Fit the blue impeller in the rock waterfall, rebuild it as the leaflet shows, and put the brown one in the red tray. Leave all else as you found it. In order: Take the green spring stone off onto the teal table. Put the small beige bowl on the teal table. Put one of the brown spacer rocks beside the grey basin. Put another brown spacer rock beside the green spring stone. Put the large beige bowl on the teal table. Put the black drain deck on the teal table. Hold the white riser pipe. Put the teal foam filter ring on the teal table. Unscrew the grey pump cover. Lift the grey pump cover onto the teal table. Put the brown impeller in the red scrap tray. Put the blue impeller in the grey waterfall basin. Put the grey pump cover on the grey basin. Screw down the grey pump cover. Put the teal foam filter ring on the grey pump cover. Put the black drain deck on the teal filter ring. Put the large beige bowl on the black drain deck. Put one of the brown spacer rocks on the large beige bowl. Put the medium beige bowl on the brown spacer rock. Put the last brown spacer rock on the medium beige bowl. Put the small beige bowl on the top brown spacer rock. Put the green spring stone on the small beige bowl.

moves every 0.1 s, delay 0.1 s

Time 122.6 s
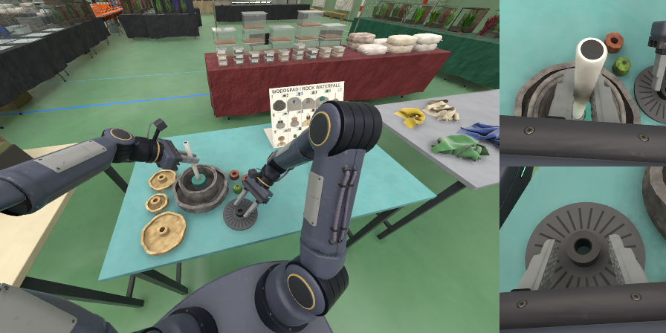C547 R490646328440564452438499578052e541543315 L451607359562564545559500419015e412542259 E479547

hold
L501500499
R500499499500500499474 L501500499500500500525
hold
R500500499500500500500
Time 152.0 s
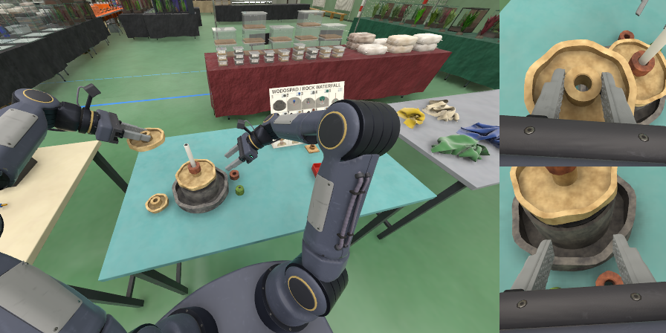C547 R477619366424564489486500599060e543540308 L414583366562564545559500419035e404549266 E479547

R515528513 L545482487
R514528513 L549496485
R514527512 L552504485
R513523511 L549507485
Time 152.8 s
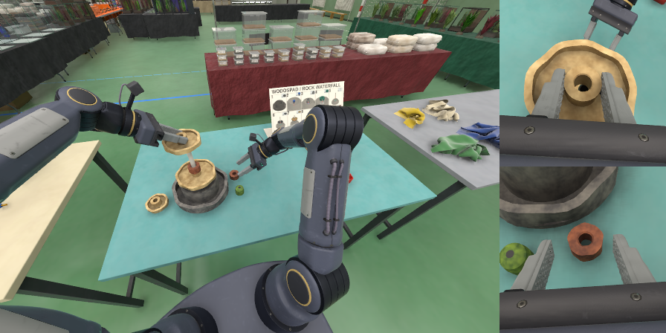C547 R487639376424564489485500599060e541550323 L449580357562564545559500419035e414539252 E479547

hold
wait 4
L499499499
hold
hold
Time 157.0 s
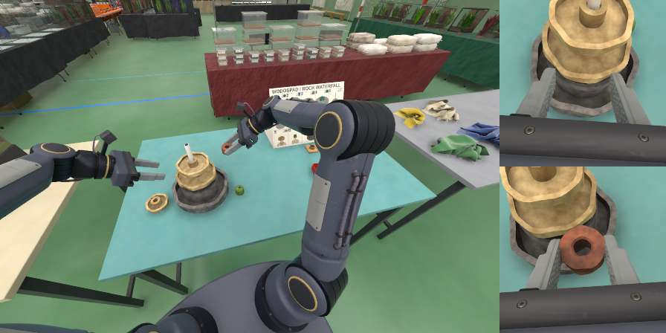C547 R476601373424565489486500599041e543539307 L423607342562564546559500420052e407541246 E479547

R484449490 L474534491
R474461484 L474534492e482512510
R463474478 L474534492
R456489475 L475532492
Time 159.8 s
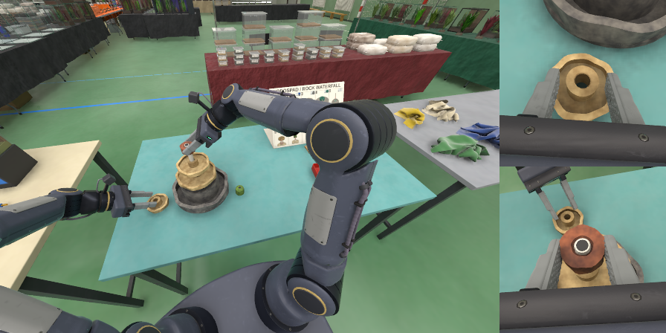C547 R447593356424564489486500599041e536536301 L406641339562564546559500419046e393553257 E479547

R501519499 L504506502
R501508499 L503503501
R501502499
hold
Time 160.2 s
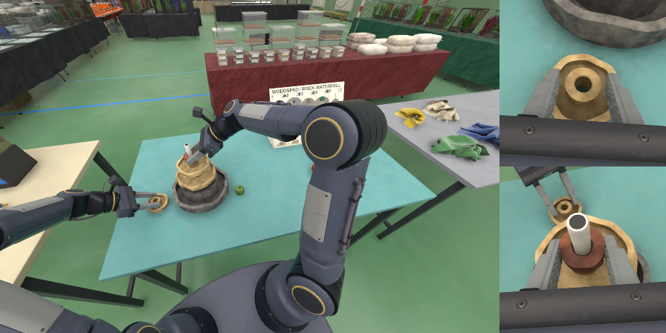C547 R447601356424564489486500599041e535537303 L407644340562564546559500419046e392554258 E479547

R501500499500500500519 L501499499500500500481
hold
hold
hold
hold
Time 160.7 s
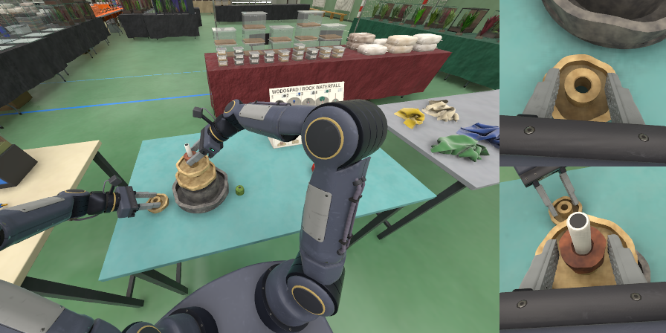C547 R447602356424564489486500599060e535537303 L408644340562564546559500419037e392554258 E479547

R501499500
R502497500 L500497499
R509488501 L500484499
R518478501 L501469500500500500491
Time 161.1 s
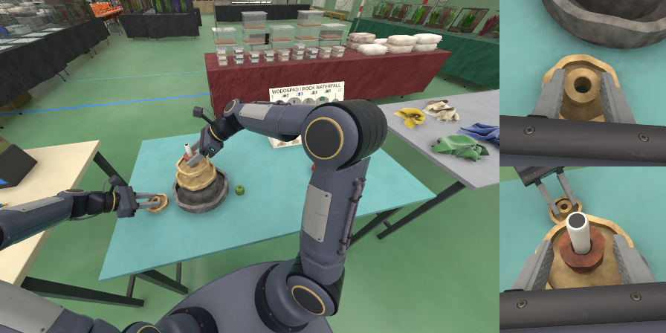C547 R447601356424564489486500599060e535537303 L408644340562564545559500419035e392554258 E479547

R529475502 L503454500
R537480504 L504445501
R541492505 L507443502
R542504504 L510442503
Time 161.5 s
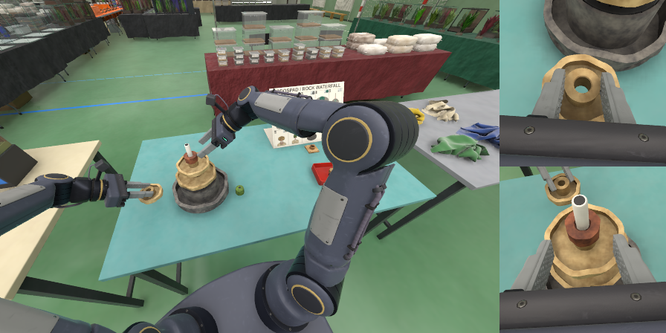C547 R462592359424564489486500599060e544536299 L409621341561564546559500420035e400546251 E479547

R538518501 L511444504
R533529498500500500497 L511442504
R526536496 L512444504
R523539495 L513443505
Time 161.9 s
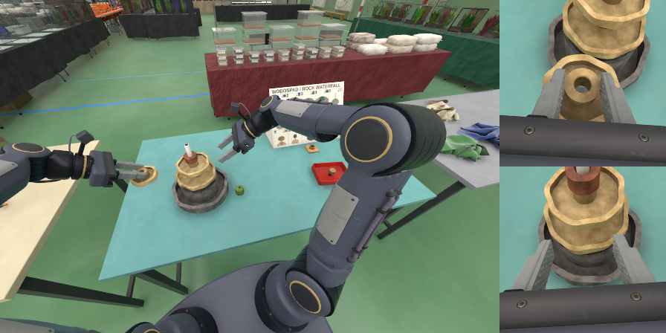C547 R474601359424564489486500599060e548536298 L413600342562564545559500419035e405542246 E479547

R522541495 L519446507
R521540495 L526452509
R522540495 L537466514
R522539495 L546483518
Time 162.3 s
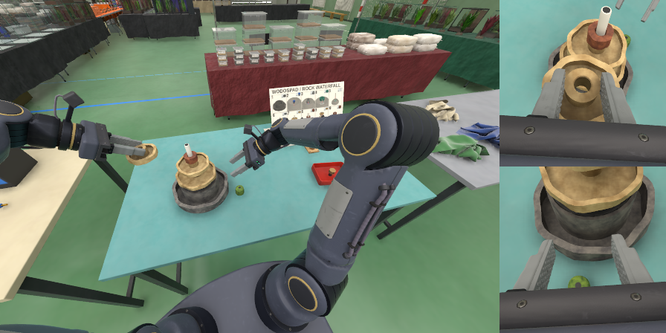C547 R484620357424564489486500599057e549538302 L424578347562565545559500419035e410539245 E479547

R521539495e494507516 L552496521
R520537495 L552503521
R516530496 L544505517
R511521497 L532503512
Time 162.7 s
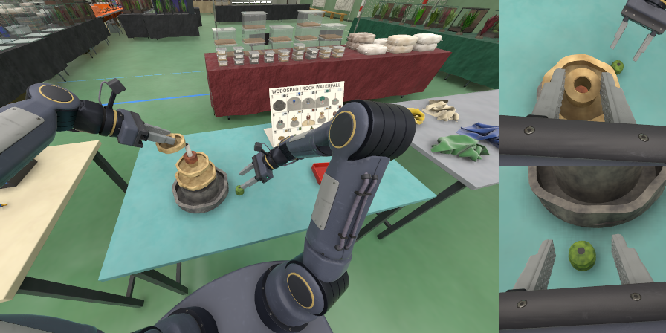C547 R492634355424564489486500599057e548540307 L442578355562564545559500419035e412539249 E479547

R505511497 L518501506
hold
R500499499
hold
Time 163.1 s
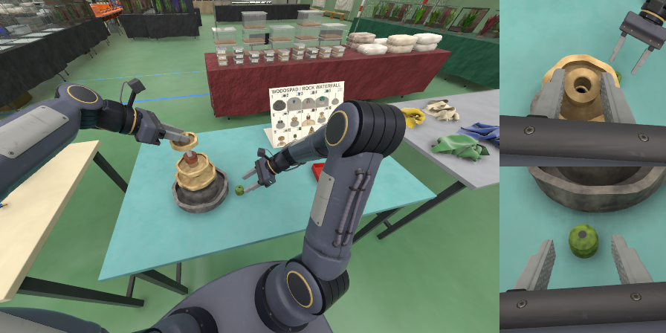C547 R494639355424564489486500599057e548541311 L449579357562564545559500419035e414539252 E479547

hold
hold
hold
L499500498
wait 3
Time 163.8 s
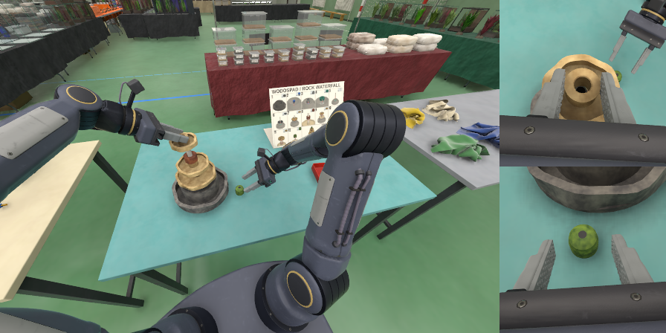C547 R494638355424564489486500599057e548541311 L448579357562564545559500419035e414539252 E479547

R496504499 L502500501
R493509498 L504501502
R491512498 L503505501
R492511498 L501509499
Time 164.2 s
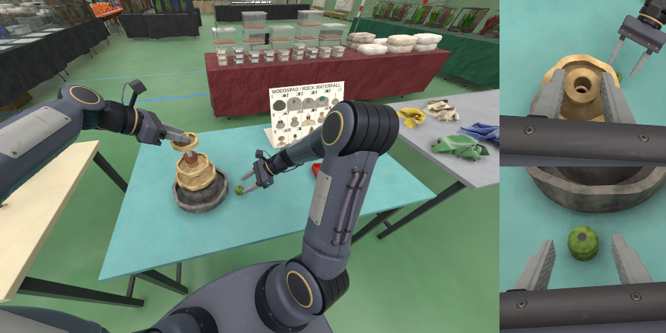C547 R492641354424564489485500599057e547542312 L449580358562564545559500419035e414539253 E479547

R492511497 L500516499
R492511497 L500522499
R493510498 L500523499
R494508498 L499520499
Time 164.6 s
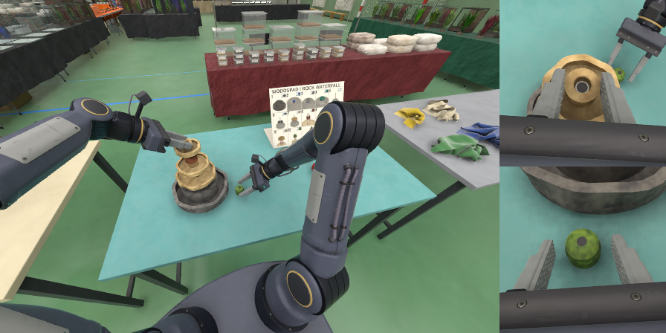C547 R488646354424564489485500599057e544544316 L450588358562564545559500419035e413539253 E479547

R497504499 L499511498
R499501499 L500503498
hold
R500500499501500500472 L501500499500500500514
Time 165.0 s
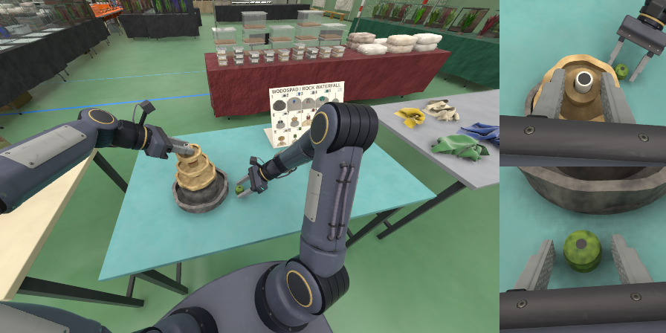C547 R487648354424564489486500599057e543545318 L449592358562564546559500419035e413540254 E479547

L500500499500500500511
R500499499500500500500
hold
hold
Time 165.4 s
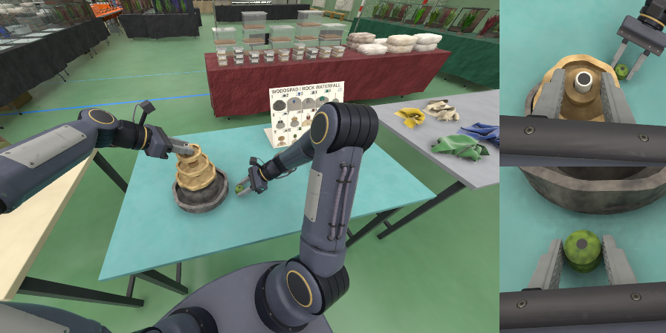C547 R487648354424564489486500599037e543545318 L449592358562564546559500419046e413540254 E479547

hold
R501497500 L500498499
R500485500500500500492 L497493497
R500470499 L494487494
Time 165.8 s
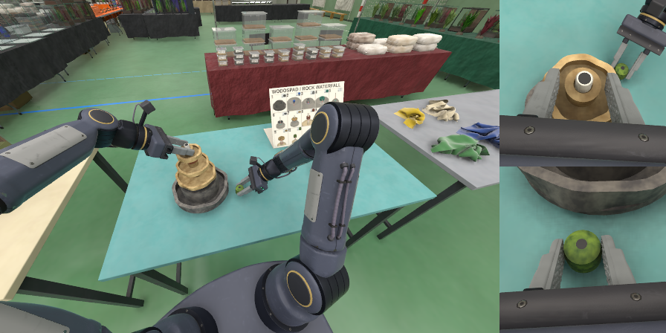C547 R487647354424564489486500599036e543545317 L449592358562564545559500419046e413540254 E479547

R499456498 L490482491
R497448499 L488479490500500500506
R494444500 L487477490
R492445500 L487478489500500500515
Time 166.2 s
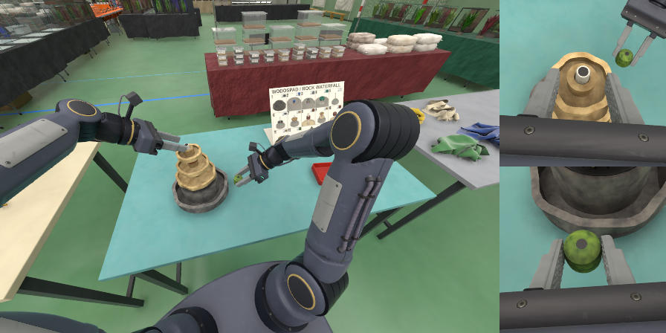C547 R486626354424565489486500599036e549538303 L444583354562564545559500419046e413539249 E479547

R490444500 L486478489
R489444499 L485478488500500500518
R489444499 L485478488
R488446500 L486478489500500500509
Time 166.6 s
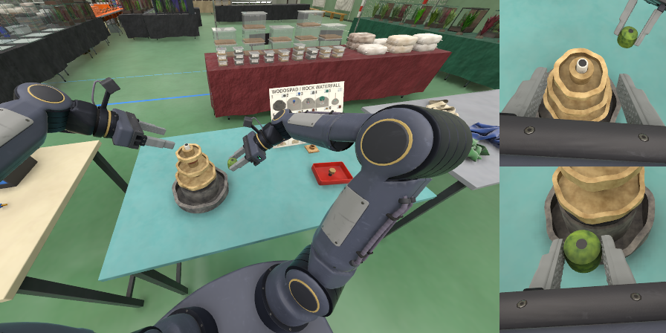C547 R482605354424565489486500599036e553535295 L439575350562564546559500420071e413538246 E479547

R484447501 L486478489
R477450501 L485478488500500500510
R466464501 L486479488
R454478502 L486479489500500500506
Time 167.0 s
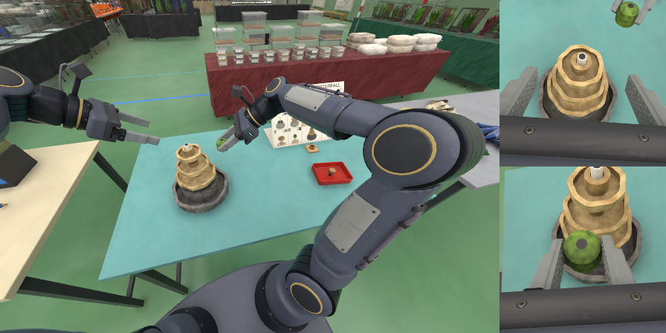C547 R474584355424565489486500599036e554535292 L432566346562564546559500420090e413537243 E479547

R447493503 L488481490
R447502503 L489483491500500500504
R455505502e469503512 L492487493
R466504501 L495490495
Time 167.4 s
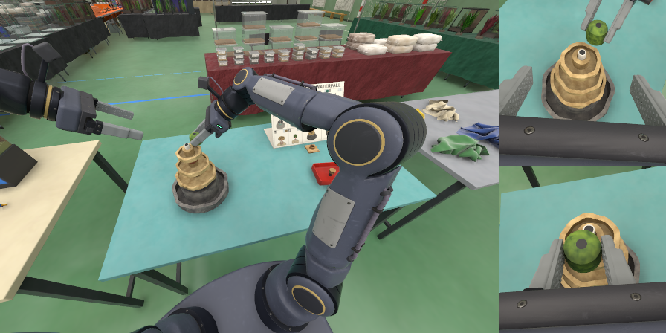C547 R451582356425565488485501599036e540536299 L427558342562564546560500420100e413537241 E479547

R482502500 L498494497
L500498498
R501499500
hold
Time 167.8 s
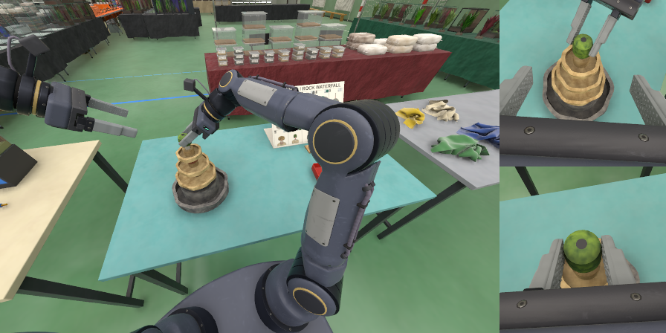C547 R446583356424564489486500599036e536536300 L426557341562564546560500420100e413537241 E479547

hold
hold
L502499499
R502500499
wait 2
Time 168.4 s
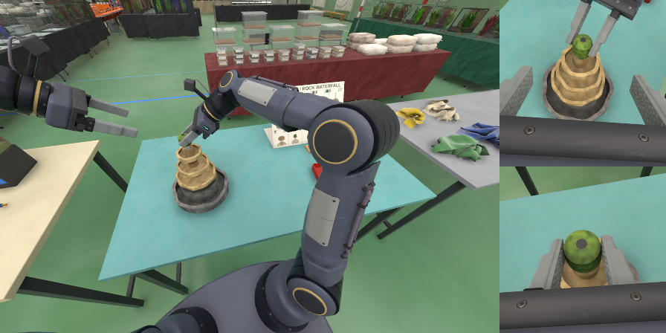C547 R446583356424564489486500599036e537536300 L426557341562564546560500420100e413537241 E479547

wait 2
R501501499
R501505499
R500509499
R500511499
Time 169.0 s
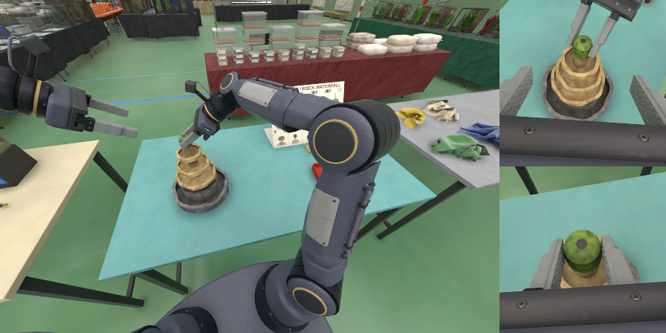C547 R446585356424564489486500599036e537536300 L426557341562564546560500420100e413537241 E479547

R501510499500500500519
R501506499
hold
hold
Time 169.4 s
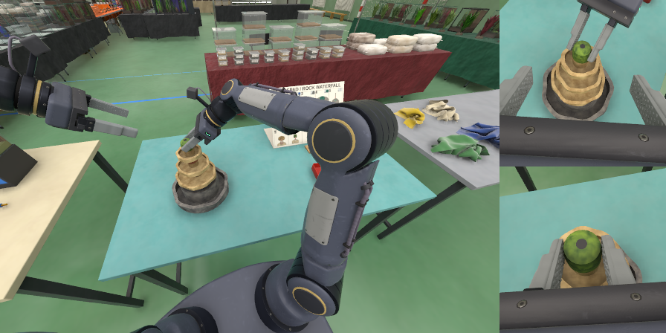C547 R446588356424564489486500599036e536536301 L426557341562564546560500420100e413537241 E479547

hold
hold
R502498499
R509488500
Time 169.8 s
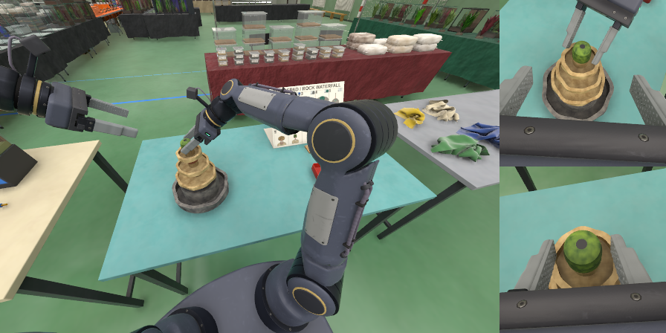C547 R446588356424564489486500599055e536536301 L426557341562564546560500420100e413537241 E479547

R518476502500500500509
R526468503
R530465504500500500514
R532465504
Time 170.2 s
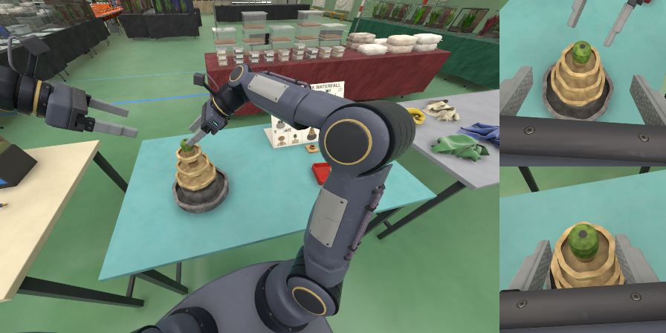C547 R454578358424564489486500599071e540535299 L426557341562564546560500420100e413537241 E479547

R533466503500500500514
R533466503
R531468504500500500508
R525474503
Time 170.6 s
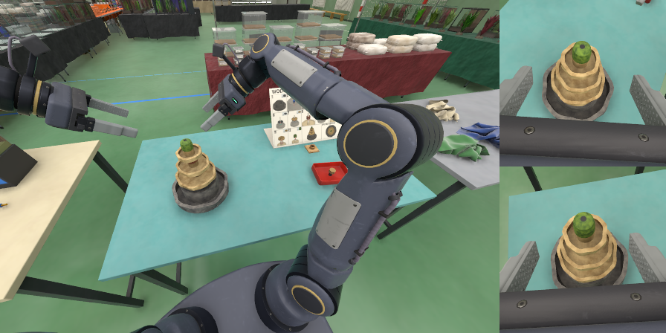C547 R469562360424564489486500599100e547535296 L426557341562564546560500420100e413537241 E479547

R519481502
R511489500
hold
hold
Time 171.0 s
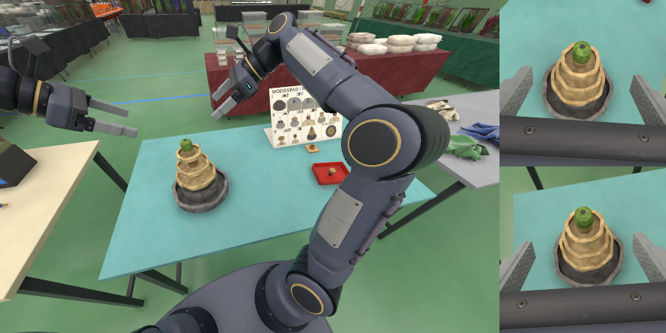C547 R475557361424564489486500599100e548535296 L426557341562564546560500420100e413537241 E479547

hold
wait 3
R499499499
hold
hold
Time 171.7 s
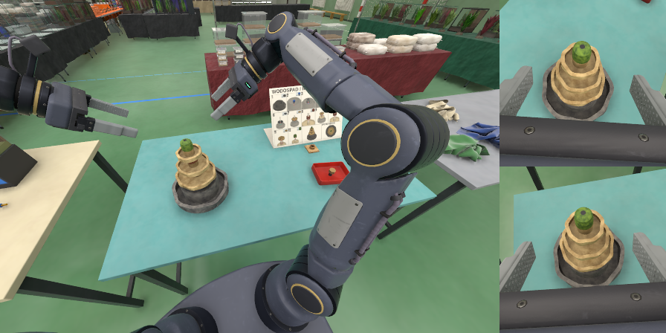C547 R474557361424564489486500599100e548535296 L426557341562564546560500420100e413537241 E479547

hold
hold
hold
hold
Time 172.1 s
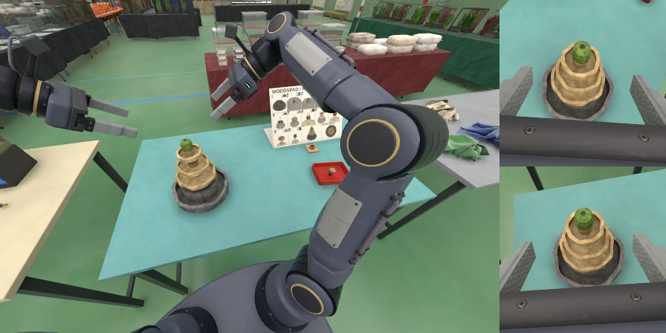C547 R474557361424564489486500599100e548535296 L426557341562564546560500420100e413537241 E479547

hold
hold
hold
hold
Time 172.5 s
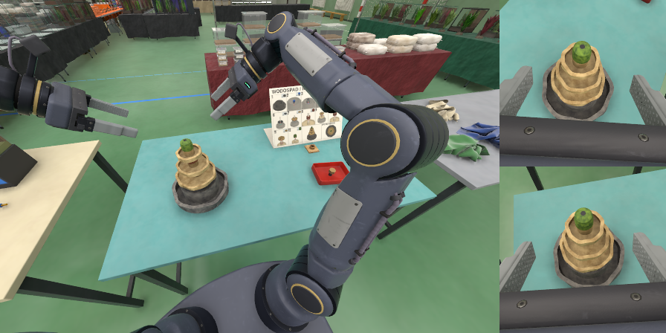C547 R474557361424564489486500599100e548535296 L426557341562564546560500420100e413537241 E479547

done
